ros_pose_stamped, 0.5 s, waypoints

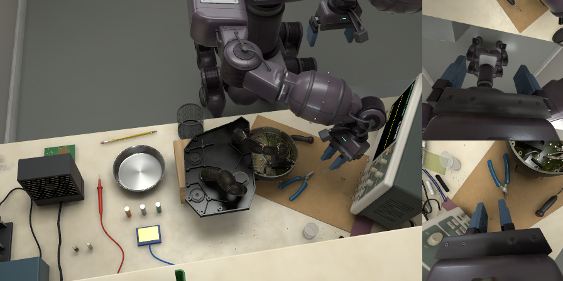R 787 -2 122, 22 -40 -89, -93 -36 -6, 25. L 531 17 331, 0 0 -100, 0 -100 0, 94. Camera 1289 -452 1138, -51 11 -85, 16 99 3
right_pose: {position: {x: 0.7874, y: -0.0025, z: 0.1216}, orientation: {x: 0.798, y: -0.554, z: 0.211, w: 0.106}}
right_gripper: {position: 0.0247}
left_pose: {position: {x: 0.5309, y: 0.0172, z: 0.3308}, orientation: {x: -1.000, y: 0.000, z: 0.000, w: 0.000}}
left_gripper: {position: 0.0940}

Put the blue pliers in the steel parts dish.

right_pose: {position: {x: 0.8059, y: -0.0647, z: 0.0450}, orientation: {x: 0.792, y: -0.521, z: 0.268, w: 0.171}}
left_pose: {position: {x: 0.5306, y: 0.0170, z: 0.3305}, orientation: {x: -1.000, y: 0.000, z: 0.000, w: 0.000}}
